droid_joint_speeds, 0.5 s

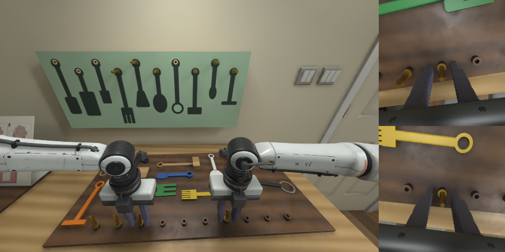R joints 93 37 -97 115 -90 85 -103, 392 -126 42, 0 0 -100, 0 -100 0, 34. L joints 106 40 -112 119 95 -74 76, 384 153 41, 0 0 -100, 0 -100 0, 34. Torso joints 312. Base. Head -1 27. Camera 162 -1 491, 89 -1 -45, -1 -100 0

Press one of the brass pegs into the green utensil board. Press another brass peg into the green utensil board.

[0.00, 0.00, 0.00, 0.00, 0.00, 0.00, 0.00, 1.00, 0.00, 0.00, 0.00, -0.01, 0.01, -0.01, -0.01, 1.00, 0.000, 0.000, 0.000, 0.000, 0.00, 0.00]
